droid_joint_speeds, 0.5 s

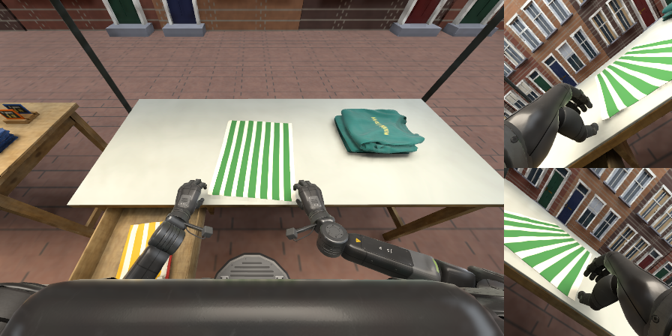R joints 7 54 -63 126 -43 -57 90, 362 -177 854, 53 6 -85, 84 10 53, 32, tips 15 23 124, 21 70 125, 4 70 125, -12 71 122, -28 72 109. L joints -25 25 -15 125 -22 -31 40, 367 194 854, 53 -6 -85, -84 9 -53, 32, tips 15 -23 124, 21 -70 125, 4 -71 126, -13 -70 122, -27 -73 109. Torso joints 363. Base. Head 0 54. Camera 64 0 1445, 59 0 -81, 0 -100 0

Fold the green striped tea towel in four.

[0.04, 0.03, 0.03, 0.11, 0.17, -0.08, -0.11, 0.66, 0.000, 0.000, 0.000, 0.000, 0.000, 0.000, 0.000, 0.000, 0.000, 0.000, 0.000, 0.000, 0.000, 0.000, 0.000, 0.05, 0.09, -0.04, 0.12, 0.08, -0.21, 0.00, 0.66, 0.000, 0.000, 0.000, 0.000, 0.000, 0.000, 0.000, 0.000, 0.000, 0.000, 0.000, 0.000, 0.000, 0.000, 0.000, 0.002, 0.000, 0.000, 0.000, 0.00, 0.00]
